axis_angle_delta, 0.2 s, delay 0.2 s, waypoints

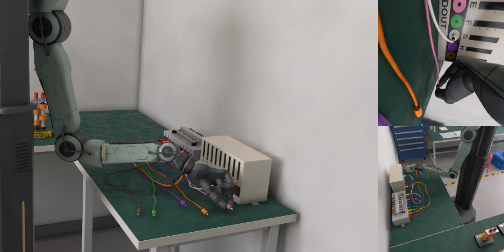R 332 -591 35, -33 -78 -53, 91 -41 5, 0, tips 19 44 148, 21 70 150, 9 52 82, -13 49 73. Base. Camera -918 -1265 663, 80 54 -26, 58 -81 8

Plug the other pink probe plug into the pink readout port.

position: 3.0 1.8 7.7; rotation: -0.06 -0.89 0.45 5.0; gripper: 0.0; thumb: 0.1 0.7 -0.2; index: 0.1 -0.7 -0.3; middle: 0.0 0.1 -0.5; ring: 0.0 0.2 -0.4
base: 0.0 0.0 0.0
